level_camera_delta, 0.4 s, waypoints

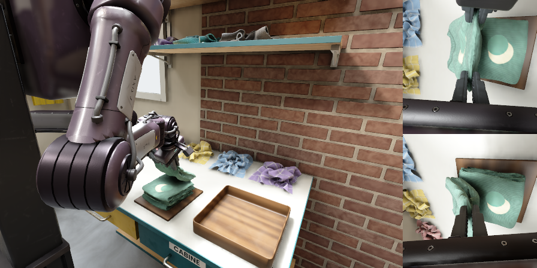R -93 358 690, 9 87 48, -50 45 -74, 7. L -174 359 745, 43 87 24, -50 45 -74, 7. Base. Camera 530, 0 32 95, 100 -1 0

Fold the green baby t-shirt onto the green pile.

R485524479507500495501 L485525478507501496501 B500500500
